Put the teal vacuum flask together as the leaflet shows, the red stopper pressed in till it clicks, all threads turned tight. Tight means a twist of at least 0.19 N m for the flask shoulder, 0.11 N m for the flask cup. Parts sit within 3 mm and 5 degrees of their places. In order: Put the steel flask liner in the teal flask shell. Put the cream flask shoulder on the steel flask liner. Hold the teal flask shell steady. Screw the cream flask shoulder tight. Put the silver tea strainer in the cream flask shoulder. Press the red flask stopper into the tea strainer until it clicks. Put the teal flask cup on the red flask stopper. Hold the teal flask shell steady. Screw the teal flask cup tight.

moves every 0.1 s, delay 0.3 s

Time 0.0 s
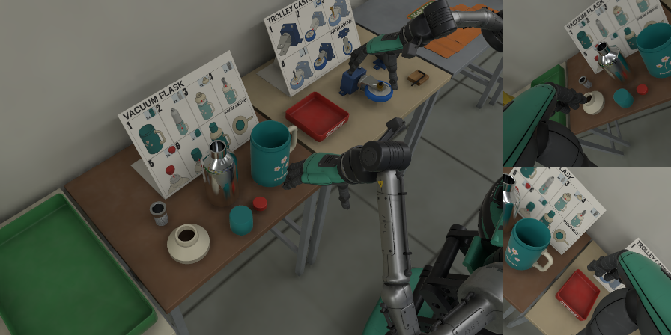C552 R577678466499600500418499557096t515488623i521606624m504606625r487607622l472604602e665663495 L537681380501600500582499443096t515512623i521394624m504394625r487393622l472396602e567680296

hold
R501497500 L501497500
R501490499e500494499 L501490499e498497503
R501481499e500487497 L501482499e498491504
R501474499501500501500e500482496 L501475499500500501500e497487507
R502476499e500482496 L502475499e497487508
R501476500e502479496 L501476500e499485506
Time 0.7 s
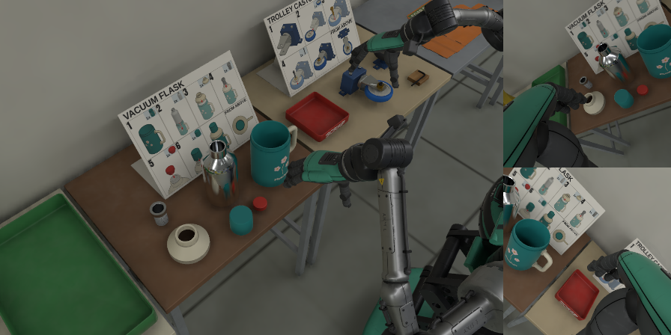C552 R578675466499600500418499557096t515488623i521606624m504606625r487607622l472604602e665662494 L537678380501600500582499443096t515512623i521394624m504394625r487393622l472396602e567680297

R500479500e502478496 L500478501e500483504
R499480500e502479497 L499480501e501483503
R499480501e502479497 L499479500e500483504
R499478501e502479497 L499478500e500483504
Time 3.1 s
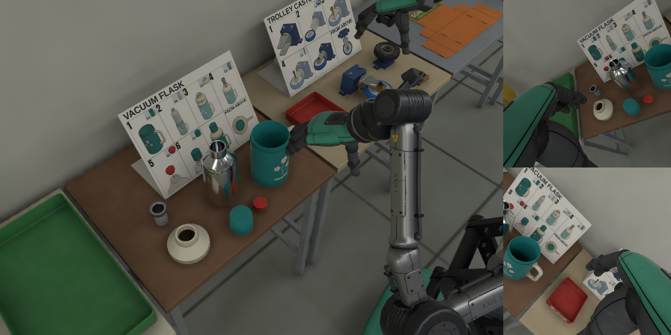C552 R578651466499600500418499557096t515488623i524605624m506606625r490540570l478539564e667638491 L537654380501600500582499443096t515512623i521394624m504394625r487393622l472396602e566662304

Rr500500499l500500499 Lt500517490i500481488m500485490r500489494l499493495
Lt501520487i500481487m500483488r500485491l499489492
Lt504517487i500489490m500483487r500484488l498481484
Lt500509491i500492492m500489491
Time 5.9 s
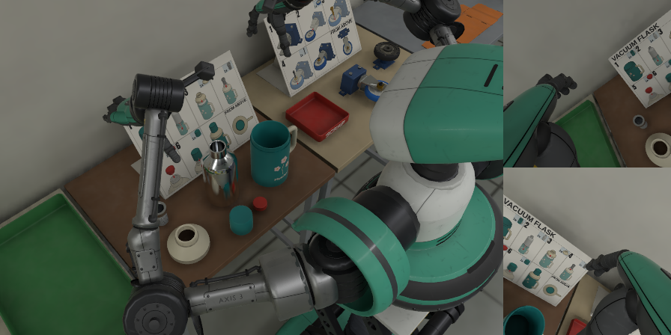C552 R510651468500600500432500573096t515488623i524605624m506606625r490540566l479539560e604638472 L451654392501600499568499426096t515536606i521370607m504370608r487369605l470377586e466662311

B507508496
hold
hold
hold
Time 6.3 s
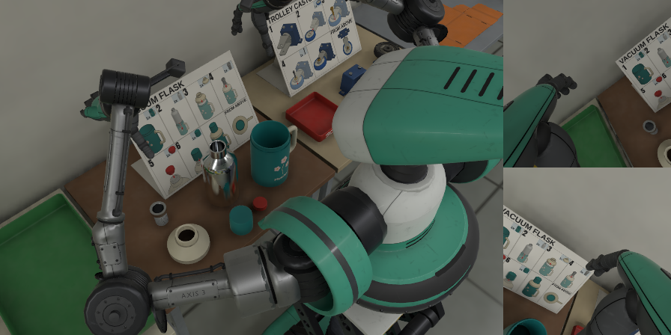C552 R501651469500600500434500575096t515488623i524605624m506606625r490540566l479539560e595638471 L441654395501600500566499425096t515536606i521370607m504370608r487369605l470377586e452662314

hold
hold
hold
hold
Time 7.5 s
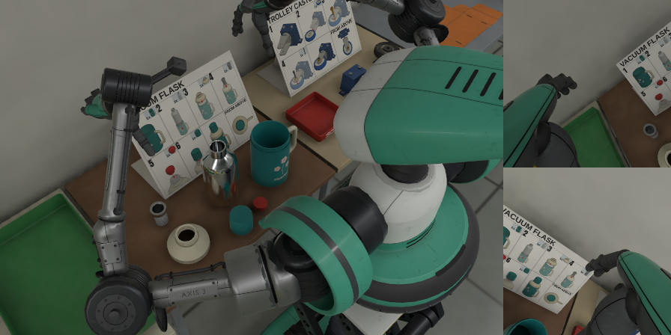C552 R502652468500600500433500575096t515490624i524601625m506603625r490540566l479539560e594638471 L441654397500600503567502425096t515536606i521370607m504370608r487369605l470377586e451662314

R480545483500491500500t500506500i500496500m500495500 L490501551530486499500
R478550481499490500500i500500499m501500500 L486501549536483496500
R477551480499490500500t500512500i500495500m500496500r500500499l500500499 L483501543540481494500
R477552479500490500500t500502500i500499500m500498500r499500500l500500499 L479503530542479493500
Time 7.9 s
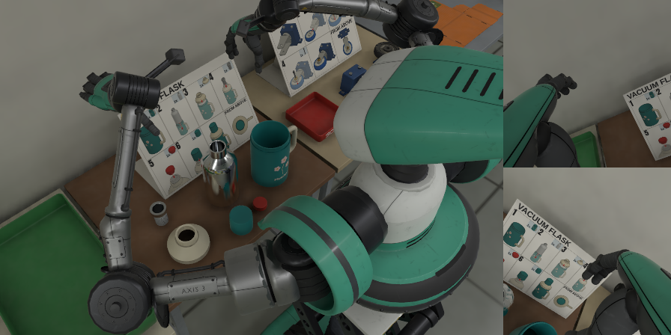C552 R496665463500600501427499569069t515504624i524588626m506589625r490540566l479539560e592643472 L439654414498595530576520439096t515536606i521370607m504370608r487369605l470377586e451666318

R477551479500489501500t500510500i500494500m500494499r500500499 L475506516543477493500
R479551480500490501500t500496500i500501500m500501500r500500501l500500501 L471512499541476493500
R480549482500491501500i500502500m500501500 L470518485538476493500
R483543485500492501500 L470525472533476494500e520537485
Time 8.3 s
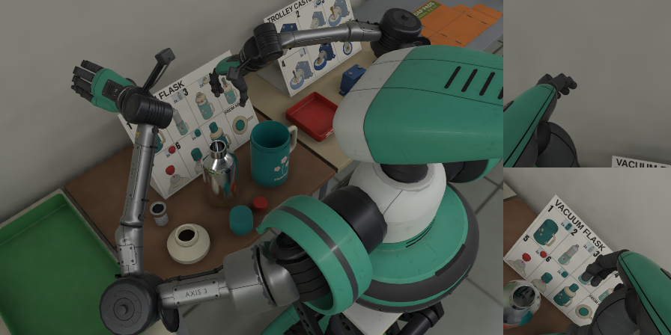C552 R486687455501600500418501557060t515511624i524585625m506586625r490540566l479539559e586652472 L430654432489565575591537481096t515536606i521370607m504370608r487369605l470377586e453677319

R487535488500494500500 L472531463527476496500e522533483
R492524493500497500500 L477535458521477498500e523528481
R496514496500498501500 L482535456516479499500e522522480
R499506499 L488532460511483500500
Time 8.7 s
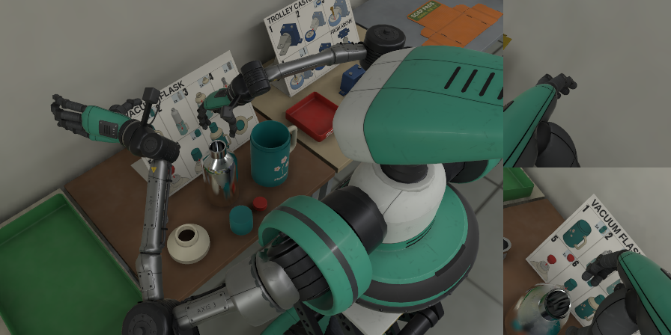C552 R478707447500600500411500546063t515508624i524586625m506586625r490540567l479539560e580661470 L416661424463523590592525531096t515536606i521370607m504370608r487369605l470377586e460693314

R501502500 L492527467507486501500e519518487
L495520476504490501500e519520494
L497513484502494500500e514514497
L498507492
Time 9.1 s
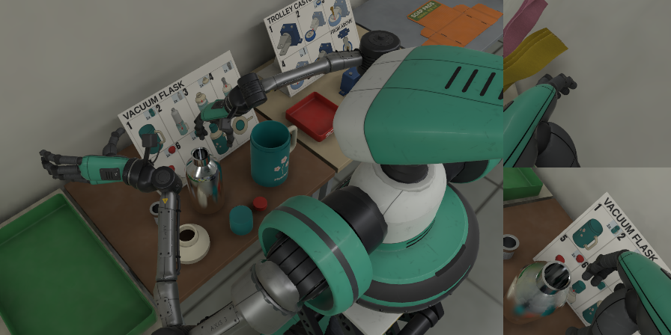C552 R476713446500600500410500543064t515508624i524586625m506586625r490540567l479539560e578664469 L409675407440506580580516558096t515536606i521370607m504370608r487369605l470377586e469702305

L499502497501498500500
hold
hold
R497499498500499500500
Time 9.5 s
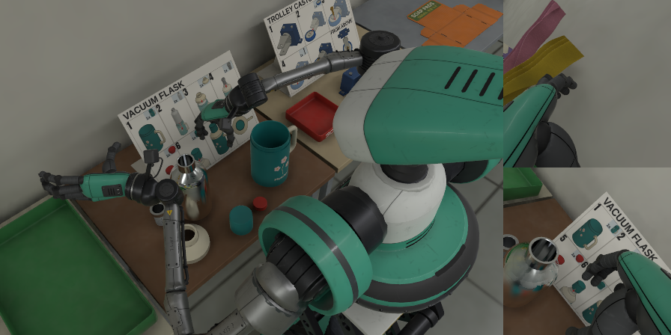C552 R477713446500600500410500543064t515508624i524586625m506586625r490540567l479539560e578664469 L407679401434504575575514565096t515536606i521370607m504370608r487369605l470377586e474707303

R492499495500496500500
R484498491500492500500
R477497486500489500500
R471498482500486500500
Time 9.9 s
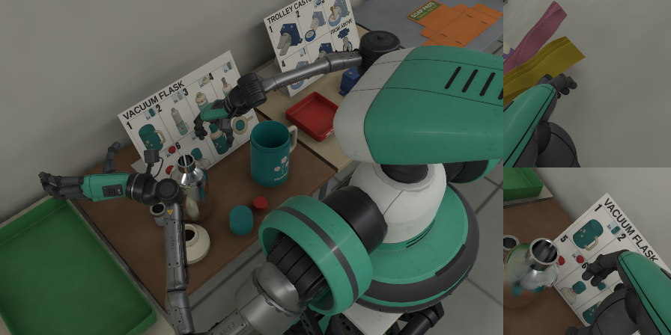C552 R476712445500600500409500542064t515508624i524586625m506586625r490540567l479539560e578664469 L407679401434503575574514565096t515536606i521370607m504370608r487369605l470377586e474708304

R468499480500484500500r500500499
R470501482500485501500
R475502486500488501500
R484503491500492501500
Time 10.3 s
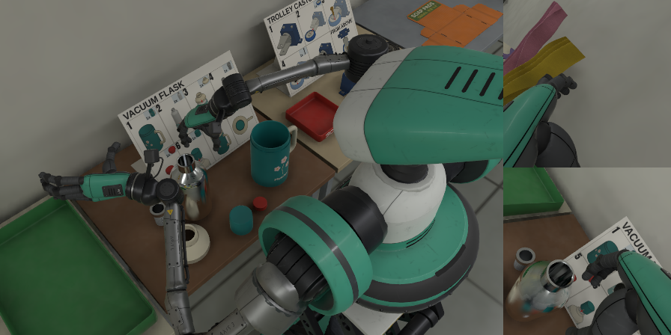C552 R465712439501600500403501525064t515508624i524586625m506586625r490540567l479539560e570664465 L407679401434503575574514565096t515536606i521370607m504370608r487369605l470377586e474708304

R492503494500496501500
R497502498
hold
hold
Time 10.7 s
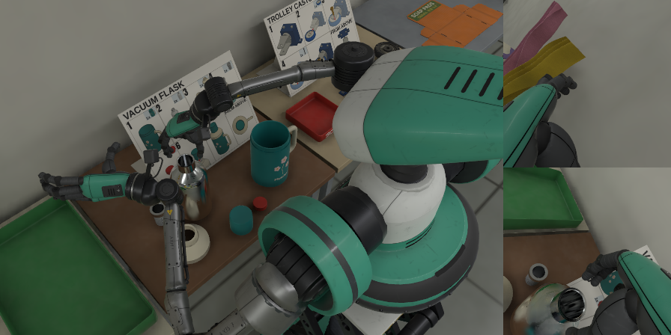C552 R456713434500600500401500510064t515507624i524586625m506586625r490540566l479539560e561665459 L407679401434503575574514565096t515536606i521370607m504370608r487369605l470377586e474708304

hold
R501502500
R501506499
R501511499
R501514499
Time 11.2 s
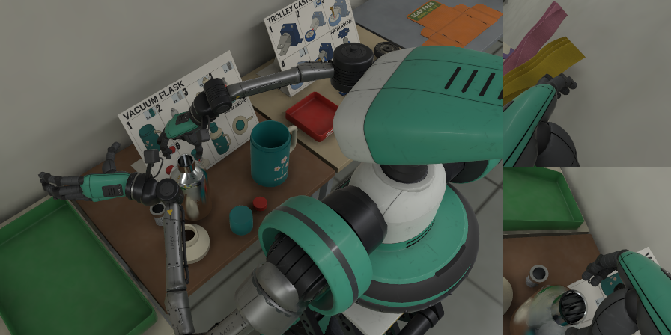C552 R456713433500600500400500510064t515507624i524586625m506586625r490540566l479539560e561665459 L407679401434503575574514565096t515536606i521370607m504370608r487369605l470377586e474708304

R500515500
R500515500
R500511500
R501506500
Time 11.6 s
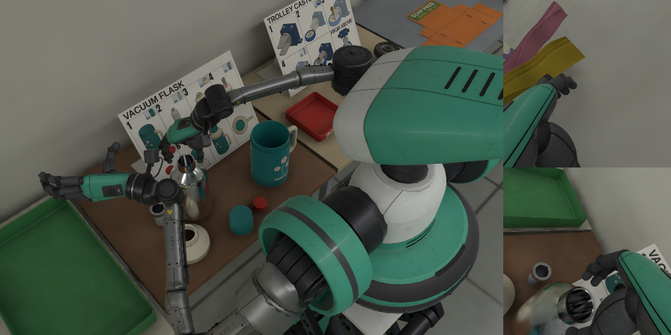C552 R456718433500600500400500510064t515507624i524586625m506586625r490540566l479539560e561667459 L407679401434503575574514565096t515536606i521370607m504370608r487369605l470377586e474708304

R501503500
hold
hold
R500499500
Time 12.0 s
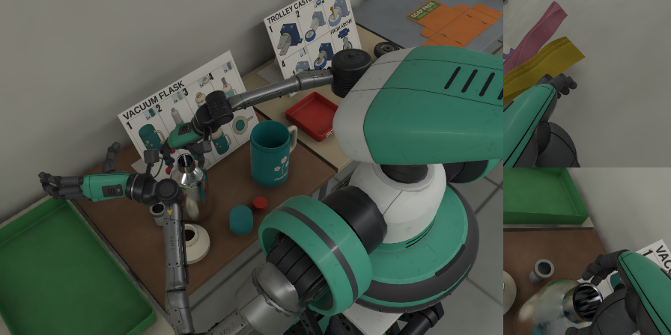C552 R456723433500600500400500510064t515507624i524586625m506586625r490540566l479539560e561669458 L407679401434503575574514565096t515536606i521370607m504370608r487369605l470377586e474708304

hold
hold
hold
R500499500
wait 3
Rt500505500i500495500m500495500
hold
Rt500505500i500495500m500495500
Rt500504500i500495500m500495500
Rt500504500i500495500m500495500
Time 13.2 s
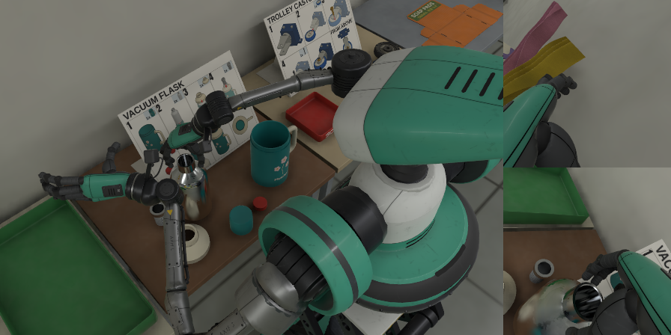C552 R456723433500600500400500510063t515508624i524586625m506586625r490540566l479539560e561669458 L407679401434503575574514565096t515536606i521370607m504370608r487369605l470377586e474708304

Rt500504500i500495500m500495500
Rt500504500i500495500m500495500
Rt500504500i500495500m500495500
Rt500499500i500495500m500495500
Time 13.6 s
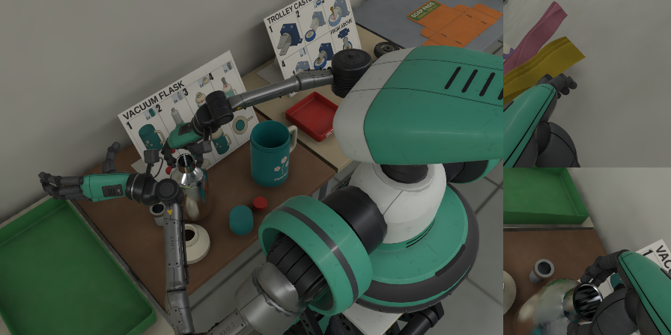C552 R456723433500600500400500510050t515514624i524579625m506579625r490540566l479539560e561669458 L407679401434503575574514565096t515536606i521370607m504370608r487369605l470377586e474708304

Rt500504500i500498500m500498500l500500499
Rt500513498i499495499m500496498r500501498l500500498
Rt501522495i499493498m500493497r500500497l501500497
Rt501522495i499490498m500491497r500500497
Rt501522495i499488498m500488497r500500497l501501497
Rr500500497
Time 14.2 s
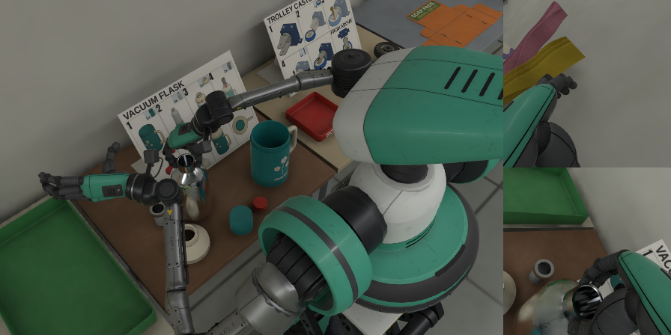C552 R456722433500600500400500510043t515516625i524574626m506574626r490540565l478539559e561669458 L407679401434503575574514565096t515536606i521370607m504370608r487369605l470377586e474708304

Rr500500497l501500498
Rr500500497l500500498
R500498500
R500495500r500501497l500500498
